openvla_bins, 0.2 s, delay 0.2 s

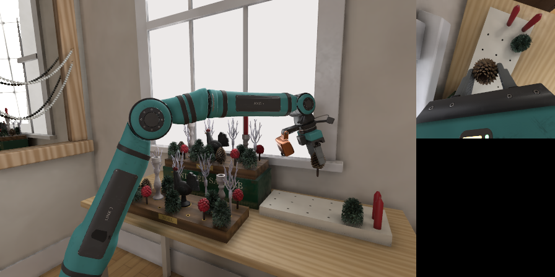R 426 81 879, 37 92 14, 2 14 -99, 50. Camera 445, -2 -99 -15

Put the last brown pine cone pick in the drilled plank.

91 116 127 127 126 129 105
